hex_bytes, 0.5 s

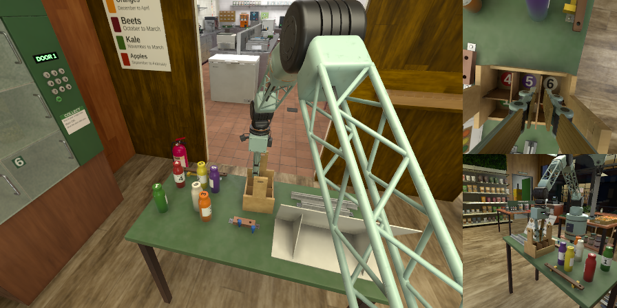R 124 680 808, 0 100 1, 19 -1 98, 16. Base. Camera 814, 0 57 82, 100 0 0

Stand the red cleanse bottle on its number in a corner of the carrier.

7FF8006AF801800C02E8B800800800
